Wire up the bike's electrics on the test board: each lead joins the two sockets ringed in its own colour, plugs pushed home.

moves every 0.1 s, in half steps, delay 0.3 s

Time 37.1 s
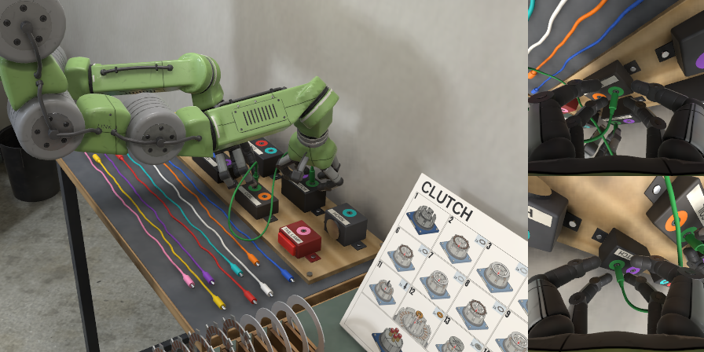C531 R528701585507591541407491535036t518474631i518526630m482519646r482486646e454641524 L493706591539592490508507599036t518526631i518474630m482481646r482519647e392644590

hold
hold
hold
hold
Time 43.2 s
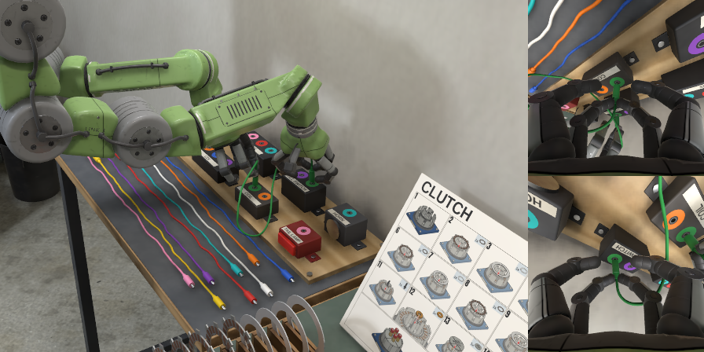C531 R527698585514591538406500535036t518474631i518526630m482509644r482492644e450643524 L494702590541591497508500600036t518526631i518474630m482491644r482508644e391643589

R496524495 L493526503
R495528497 L494528501
R497532498 L494532501
R497536498 L494536501
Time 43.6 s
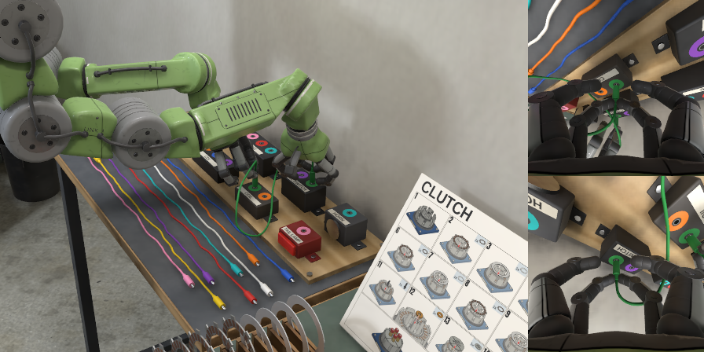C531 R527699585515591539406500535036t518474631i518526630m482509644r482492643e450643523 L493703591542591497508500600036t518526631i518474630m482491643r482508643e390644589

R495538497 L493538503
R495532497 L496532502
R495532497 L497530501
hold
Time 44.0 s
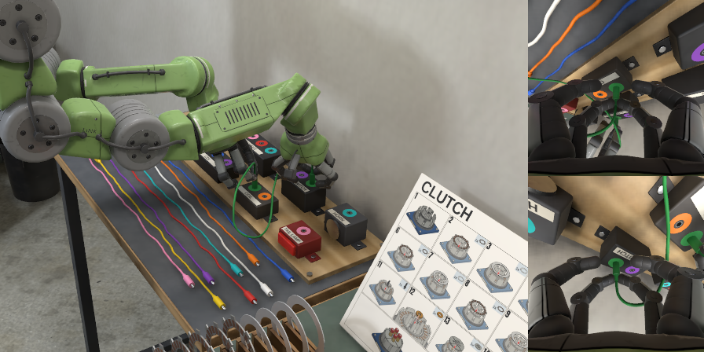C531 R527701585516590540406501535036t518474631i518526630m482509643r482492643e450644523 L493705591543590497507500600036t518526631i518474630m482491642r482509643e390644589

R495532497
hold
hold
R495524497 L497522501
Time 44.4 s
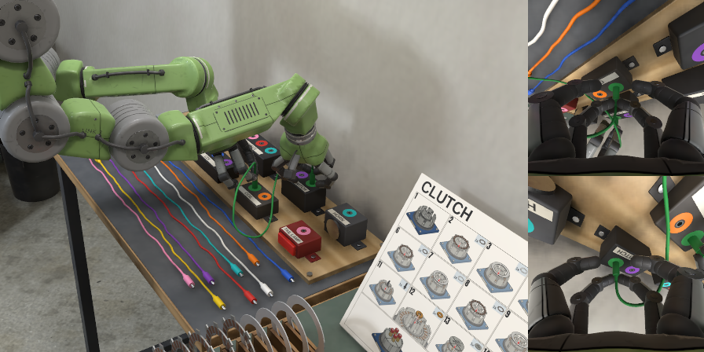C531 R527701585516590540406501535036t518474631i518526630m482508643r482491643e450644523 L493705591544590496507500600036t518526631i518474630m482491642r482509643e390645589

R498516496 L497514501
R498508496 L499506502
R498500496 L499500502
hold
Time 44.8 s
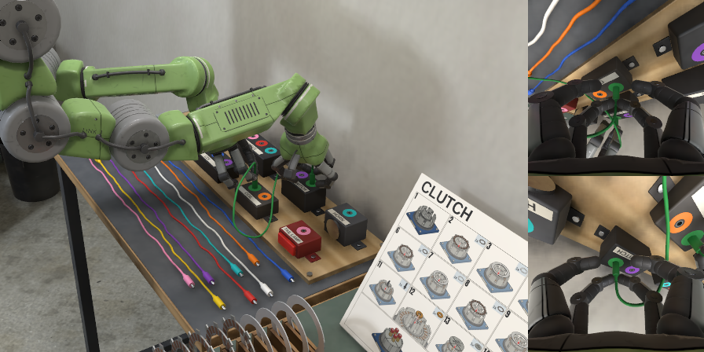C531 R527701585516590540406501535036t518474631i518526630m482508643r482491643e450644523 L493705591543590496507500600036t518526631i518474630m482491642r482509643e390645589

R497502498
R497502498
hold
Lm500498499r500502499
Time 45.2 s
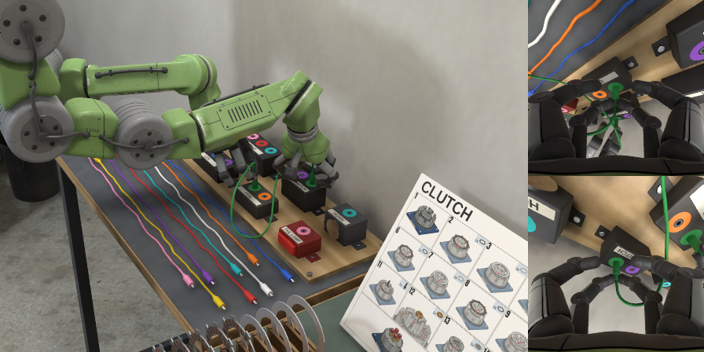C531 R527701585514591539406500535036t518474631i518526630m482509644r482492643e451643524 L493705591541591496508500600036t518526631i518474630m482491643r482508643e390644589

Lm500492498r500508498
Lr500508498
Lm500492498r500509498
L500496500m500495503r500505503
Lm500500503r500500503
L498498499m500504503r500496503
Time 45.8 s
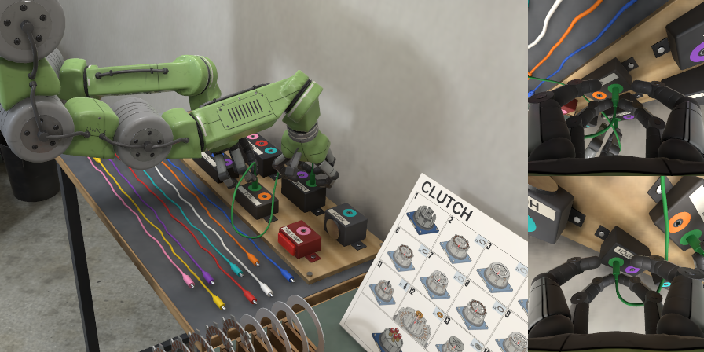C531 R527701585514591538406500535036t518474631i518526630m482509644r482492643e451643524 L493705591541591496508500600036t518526631i518474630m482486641r482513641e390644589

Lm500503503r500498503
Lm500501503
hold
hold
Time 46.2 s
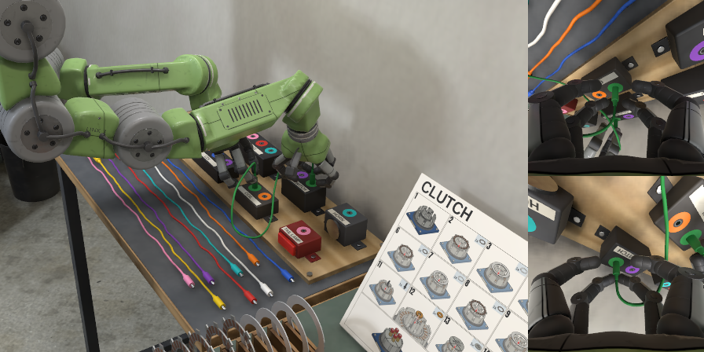C531 R527701585514591538406500535036t518474631i518526630m482509644r482492643e451643524 L493705591541591496508500600036t518526631i518474630m482483644r482517644e391644589

hold
hold
hold
L498500499
hold
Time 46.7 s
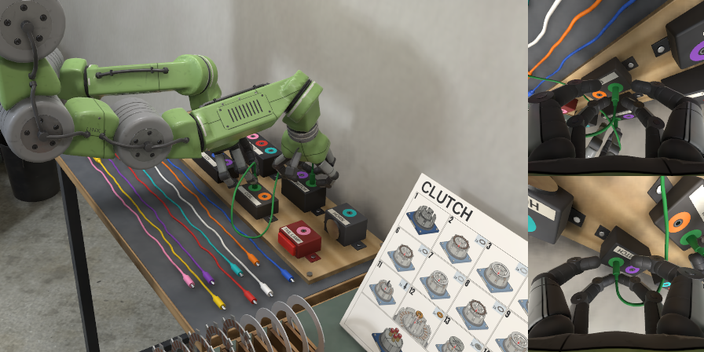C531 R527701585514591538406500535036t518474631i518526630m482509644r482492643e451643524 L493705591541591496508500600036t518526631i518474630m482484647r482516646e391644589

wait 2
Rm500509499r500491499
Rm500508498r500492498
Rm500508498r500492498
Rm500509501r500491501
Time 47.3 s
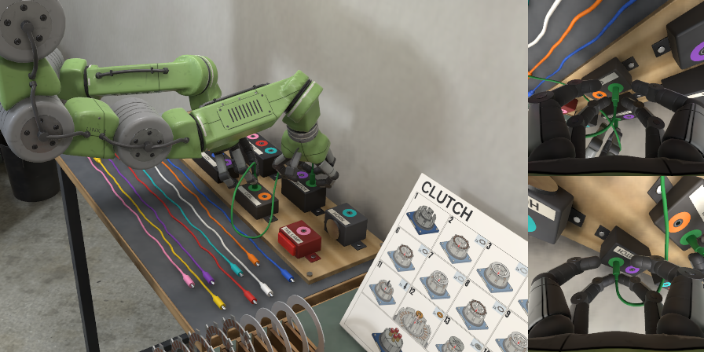C531 R527701585514591538406500535036t518474631i518526630m482509644r482492643e451643524 L493705591541591496508500600036t518526631i518474630m482484647r482516646e391644589

Rm500503503r500497503
Rm500499503r500501503
Rm500497503r500503503
Rm500498502r500502502
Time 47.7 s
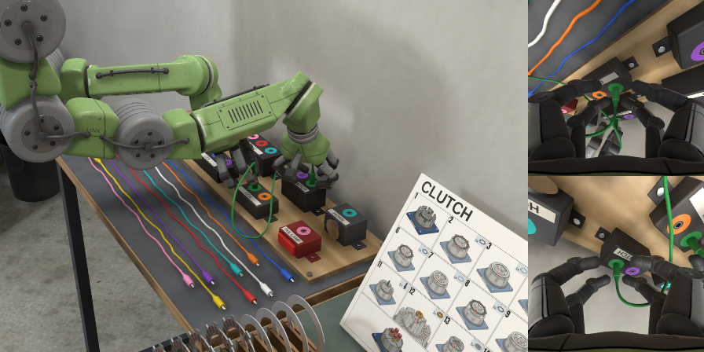C531 R527701585514591538406500535036t518474631i518526630m482518642r482482642e450643524 L493705591541591496508500600036t518526631i518474630m482484647r482516646e391644589

hold
hold
R497488498 L496488500
R493474496 L492472497
R489456495 L486454496502500501500
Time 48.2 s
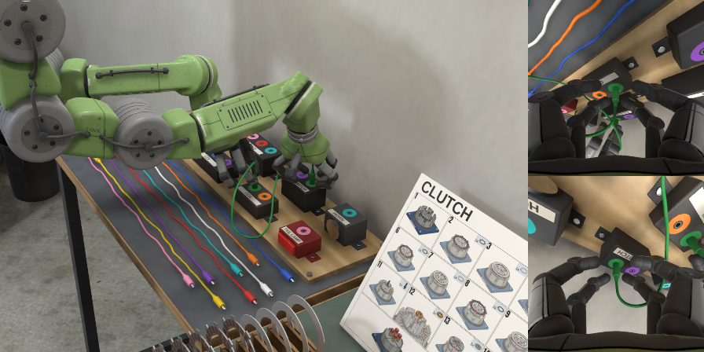C531 R527701585514591538406500535036t518474631i518526630m482517646r482483646e450643524 L493705591541591496508500600036t518526631i518474630m482484647r482516646e391644589

R483442489497498501500 L478440498502502504500
R475434479488494500500 L461432506505506510500
R465440469479490499500 L441436519510510518500
R452454456469486497500 L419450538516516527500e485482505
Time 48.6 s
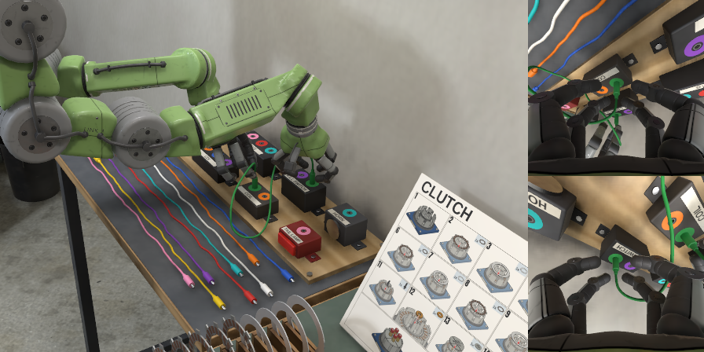C531 R526696584514591538406500535036t518474631i518526630m482516646r482483646e449642523 L492700591541591497508500600036t518526631i518474630m482484647r482516646e389643589

R443470445462482497500e486488500 L405470556521518534500e487496506
R436486436457478497500 L399488569523520538500e487502506
R434500432456478495500 L400504576522522540500e487512506
R432506431453478496500 L397512579524522541500
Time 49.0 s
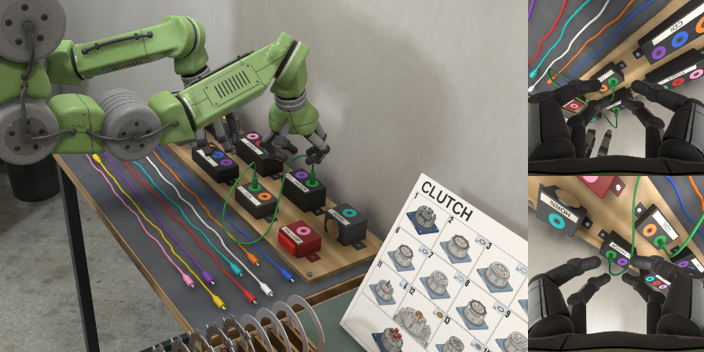C531 R519684577514596526404506528036t518474631i518526630m482516646r482483646e445638522 L480687595529596501515494599036t518526631i518474630m482484647r482516646e385638589

R432508431452478498500 L397518577525520539500
R432510431453480496500 L396520571525520539500
R433516434454480497500 L391524568525522542500
R434526437454478497500 L389528567525522542500
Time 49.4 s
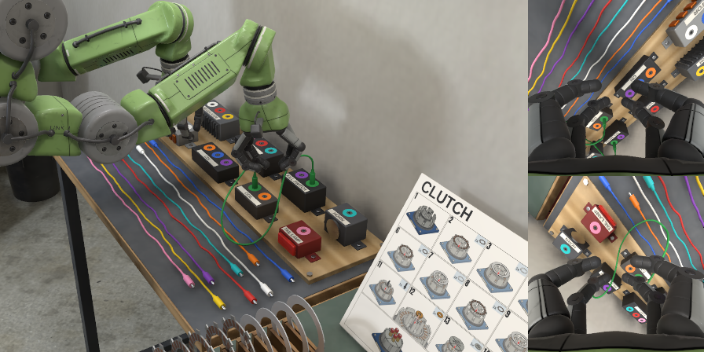C531 R505683562516599497402516509036t518474631i518526630m482516646r482483646e435639519 L457686611503599515534485593036t518526631i518474630m482484647r482516646e380640590

R434536439453478496500 L391530563526522540500
R436542440453478496500 L389532562526522540500
R437544443454480497500 L389532562524522541500
R437546443456480495500 L389532562524522541500
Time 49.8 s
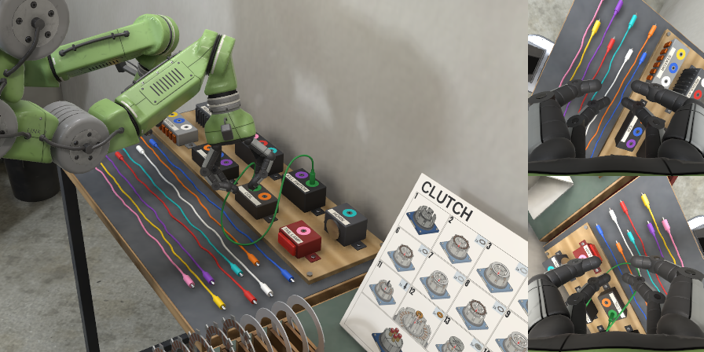C531 R492686547522592467403519487036t518474631i518526630m482516646r482483646e424641513 L434691627479592534553482583036t518526631i518474630m482484647r482516646e372642590

R440546445456480495500 L390532561526522540500
R445548449457480497500 L396534555526520538500
R453550458462482497500 L412538549522520536500
R469550473468486499500 L442544532518518531500
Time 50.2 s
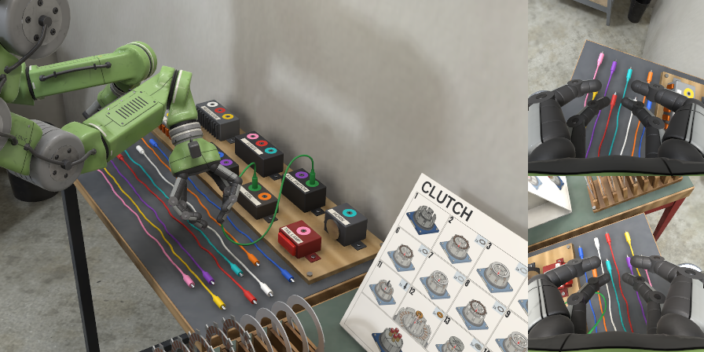C531 R478695534533575443407514466036t518474631i518526630m482516646r482483646e416645505 L410697641461575553570487570036t518526631i518474630m482484647r482516646e360648587

R486548489473488497500 L469546516516514524500
R494538498482492498500 L487540506509508515500
R497524501490496501500 L496528502506506509500
R500512500494498501500 L498514499
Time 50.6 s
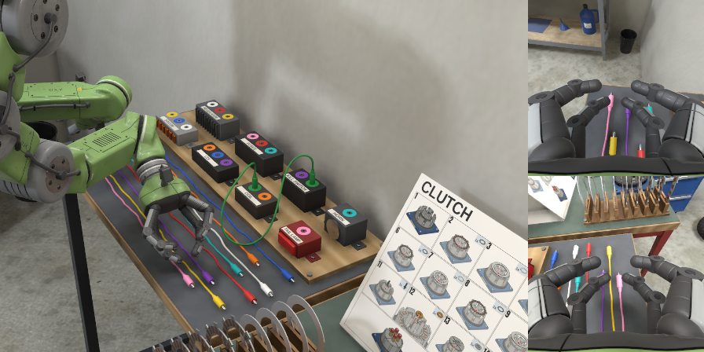C531 R469705524544554429413505450036t518474631i518526630m482516646r482483646e415647501 L391705651453555570582496558036t518526631i518474630m482484647r482516646e350653583

hold
hold
hold
hold
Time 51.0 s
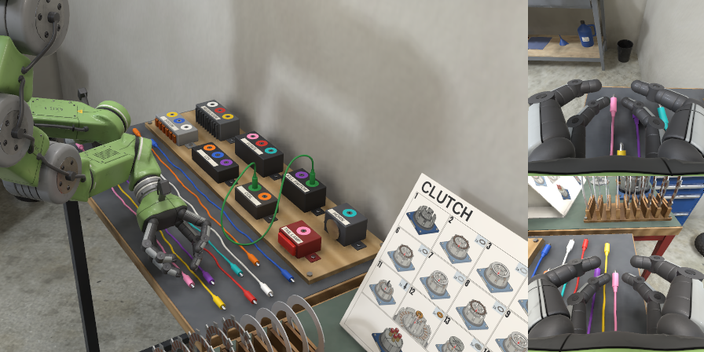C531 R468711524548546425416500446036t518474631i518526630m482516646r482483646e416650504 L390711653453547575584500554036t518526631i518474630m482484647r482516646e351655584

L500500500
hold
hold
hold
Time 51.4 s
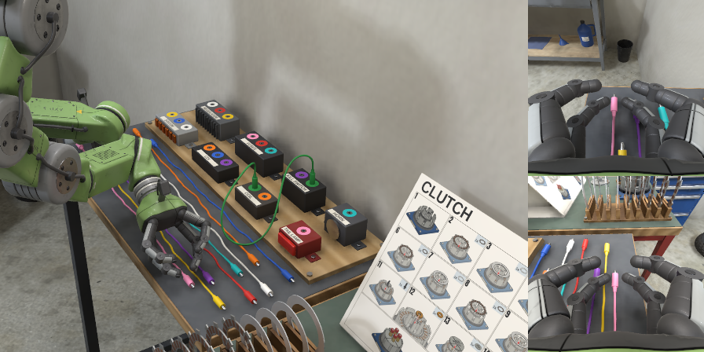C531 R468711524548547425416500446036t518474631i518526630m482516646r482483646e416650504 L390711652453547575585500553036t518526631i518474630m482484647r482516646e350655584

hold
hold
R501500498
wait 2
R498500499
hold
R498506503 L500504496500498500500
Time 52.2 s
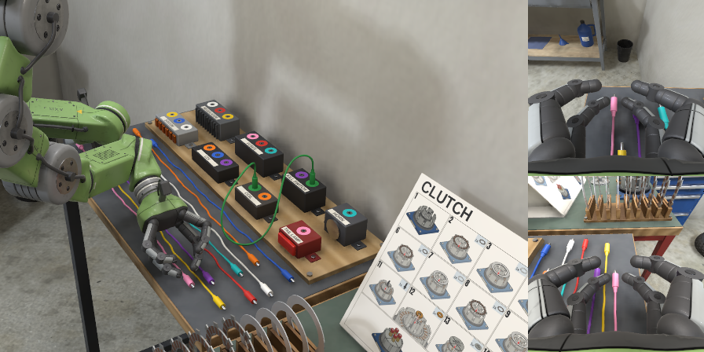C531 R468711524547547425416500446036t518474631i518526630m482516646r482483646e416650504 L390711652453547575585500553036t518526631i518474630m482484647r482516646e351655584

R496516510501504498500 L501514487
R496518510501506498500 L501518484502498501500
R495514504498506499500 L500514488503496502500
R489508498497506498500 L494508491503494502500
R480504490495508497500 L484504485505492503500
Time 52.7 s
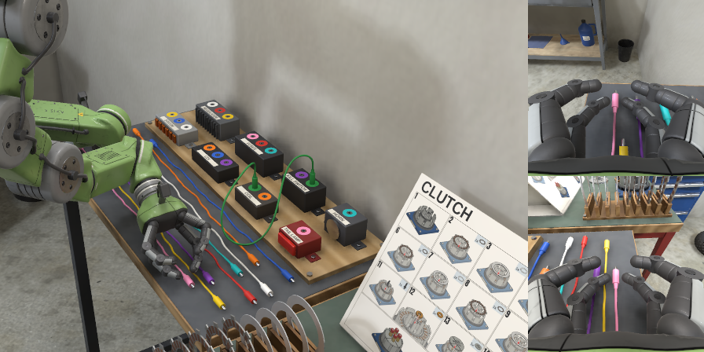C531 R468713525546546425415501448036t518474631i518526630m482516646r482483646e416651506 L390713651452547574584500554036t518526631i518474630m482484647r482516646e351655584

R481504488493508496500e505486518 L483502489507492504500e502502501
R496506491495506497500r500501501e507490519 L490506501505494503500e507510500
R506508494e506496513 L497508505r500500501e509510501
R506508499e503502507 L500508504e507506500
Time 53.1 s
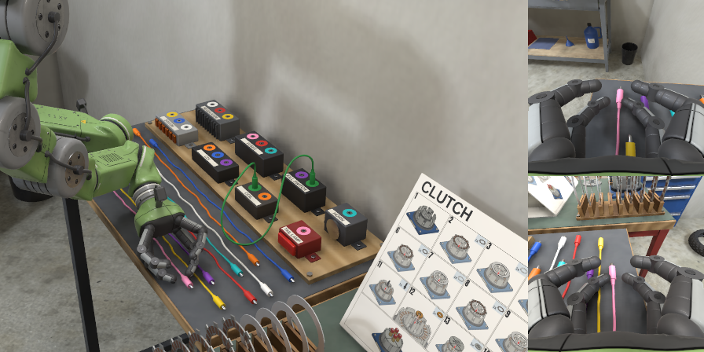C531 R465715524543543421412501452036t518474631i518526630m482516646r482483646e417651510 L388714648447543574581500558036t518526631i518474630m482484647r482516646e353656585

L502504501e506500502
Rm500500501r500499500 L501502498500500500500
Rr500498500 L500502500r500500499
R498502499499500502500r500498499
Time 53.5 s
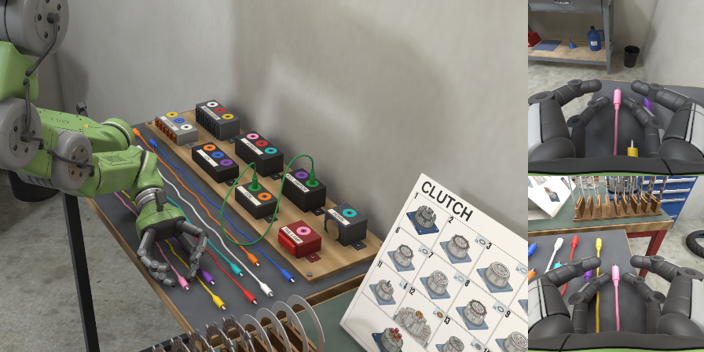C531 R466716524542541419411501454036t518474631i518526630m482516646r482485647e419649513 L387716649445541573580500560036t518526631i518474630m482484647r482516647e354658585

Rm500500501r500498499
Rm500501502 Lm500500499
Rm500502502
Rm500503501r500501500 Lm500501499
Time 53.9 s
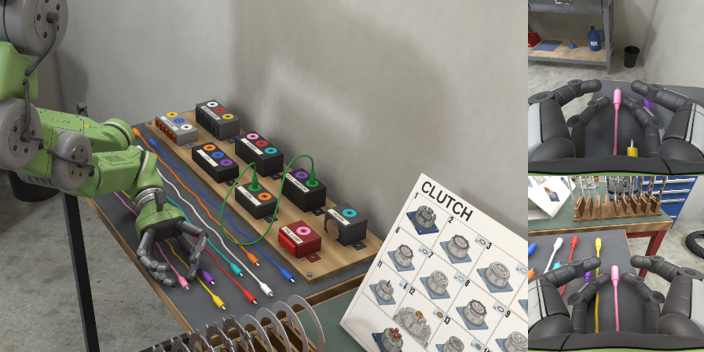C531 R465716524542541419411500454036t518474631i518526630m482515646r482483646e419649513 L387716649445541573580500560036t518526631i518474630m482484647r482516646e355657586

Rm500504500r500501501 Lm500501500r500501501
Rm500505499 Lm500502501
R501500498500496500500m500505499 L502498501500504500500r500501502
R501500498500492500500m500505499r500501500 L501498503500506500500m500502501r500502502
Rm500501500 L501500503
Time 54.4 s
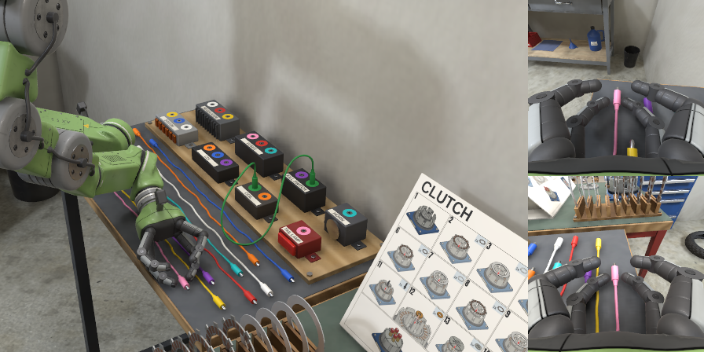C531 R465716524542541419411500454036t518474631i518526630m482516647r482483646e419649513 L387716649445541573580500560036t518526631i518474630m482483646r482516646e354658586

R501502498500496500500m500498501 L499502502500504500500m500499500r500501500
R501502498m500496501r500500501 Lr500500499
Rm500495500r500499501 Lm500498499r500501498
Rm500493500r500498501 Lm500497499
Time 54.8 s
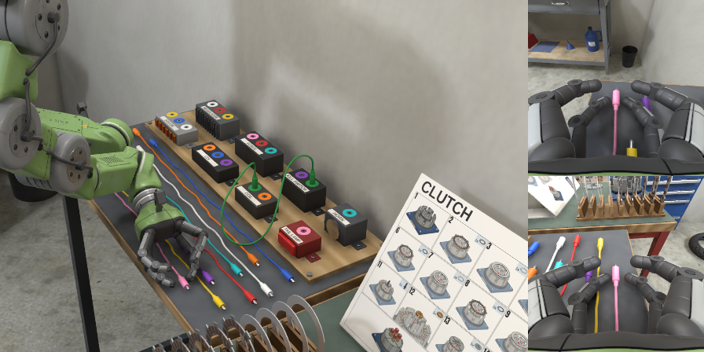C531 R466716524545541420413500451036t518474631i518526630m482520646r482484646e418650511 L388716650447541575582500558036t518526631i518474630m482485647r482516648e354657585

Rm500491499r500497501 Lm500496499r500501498
Rm500492499 Lm500515494r500485495
Rm500494499r500496501 Lm500518492r500482492
Rm500500499r500495501
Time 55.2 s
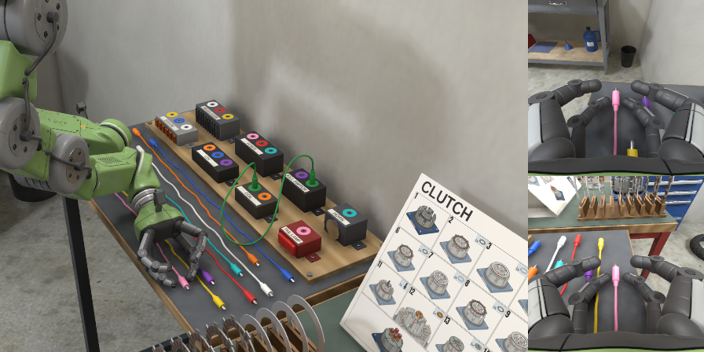C531 R466716524546541421414500450036t518474631i518526630m482517647r482484647e418650511 L388716650448540575582500557036t518526631i518474630m482485646r482516646e353657585

Rm500506499
Rm500510499r500494501
Rm500507501
Rm500502501r500494501
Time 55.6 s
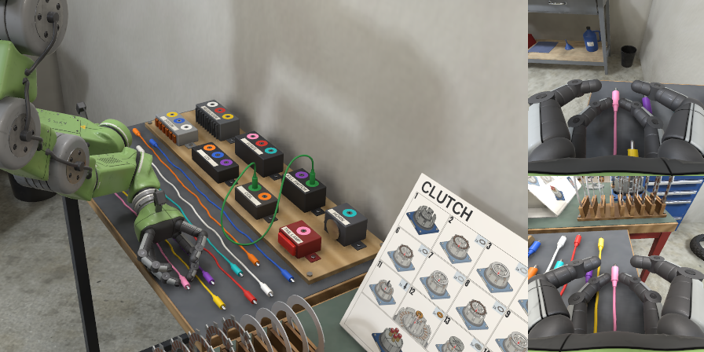C531 R466716524546541421414500450036t518474631i518526630m482510646r482484647e418650511 L388716650448541575582500557036t518526631i518474630m482489644r482511643e353657585

Rr500494502
Rm500497501
Rm500495501
Rm500494500r500497502
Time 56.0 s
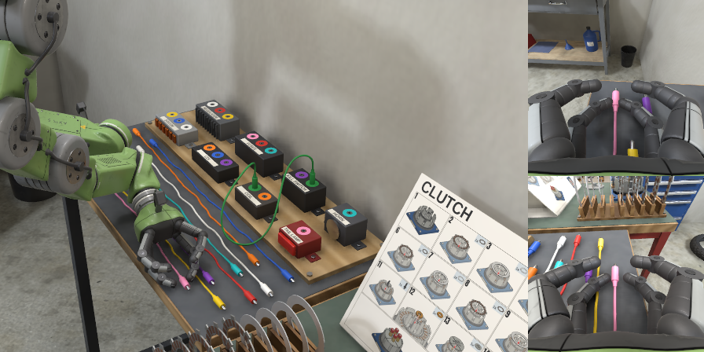C531 R466716524546541421414500450036t518474631i518526630m482518646r482483646e418650511 L388716650448541575582500557036t518526631i518474630m482489644r482511643e353657585

Rm500494500r500499502
Rm500495498r500502501
Rm500498498r500504500
Rm500503499r500504499
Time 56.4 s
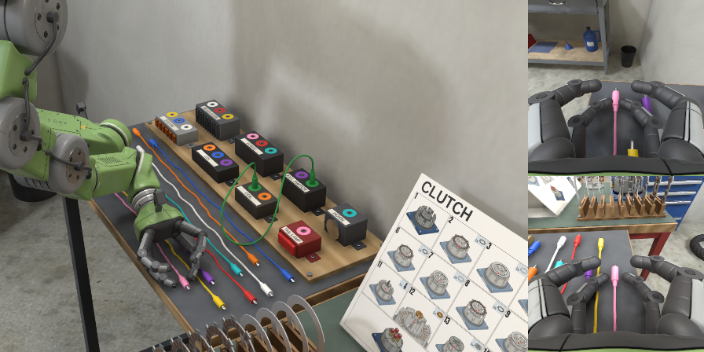C531 R466716524546541421414500450036t518474631i518526630m482515647r482481647e418650511 L388716650448541575582500557036t518526631i518474630m482489644r482511643e353657585

Rr500505498 L502498497
Rm500504501r500505497
Rr500505497
Rr500503497
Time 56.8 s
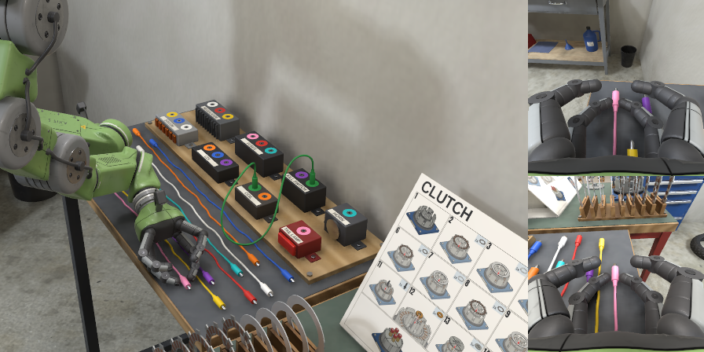C531 R466716524546541421414500450036t518474631i518526630m482513646r482483648e418650511 L388716650448541575582500557036t518526631i518474630m482489644r482511643e353657585

Rm500503501r500499499
Rm500503502r500500501
Rm500493500r500515494
Rm500482492r500515495
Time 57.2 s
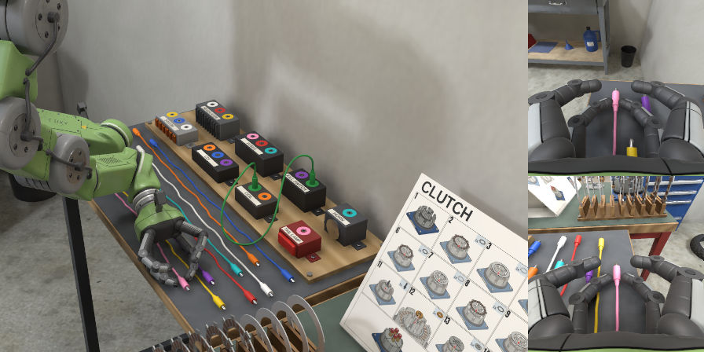C531 R466716524546541421414500450036t518474631i518526630m482514646r482488644e418650511 L388716650448541575582500557036t518526631i518474630m482489644r482511643e353657585

Rr500516493
Rr500517491
hold
Rm500484492 L500500500
